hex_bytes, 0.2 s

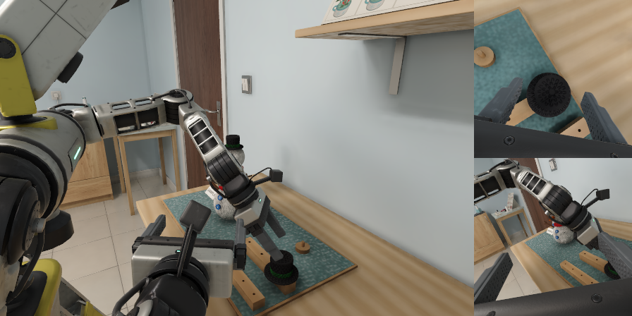R -61 229 369, 4 7 100, 100 5 -5, 110. L 86 380 539, 56 82 -13, -22 0 -97, 76. Base. Camera 498, -1 31 95, 100 2 0

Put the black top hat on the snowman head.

8008008008008008000007BD8088AD800800800502800800800
